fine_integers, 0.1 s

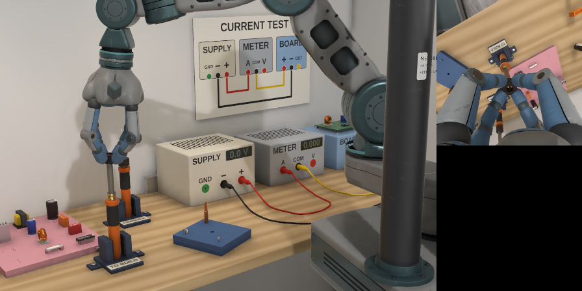R 382 485 214, 5 12 -99, 79 60 12, 17, tips 0 -18 156, 19 0 157, 0 18 157, -17 0 157. Base. Camera -683 594 477, 93 -28 -23, -29 -96 -2
38164,48484,21372,-13825,-28015,-2097,1729,0,-1835,15609,1900,0,15680,0,1793,15685,-1715,0,15725,0,0,0

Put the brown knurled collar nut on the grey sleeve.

38094,48404,20475,-13718,-27785,-3487,259,0,-630,15005,-279,0,14408,0,-464,14385,634,0,14341,15,0,-1
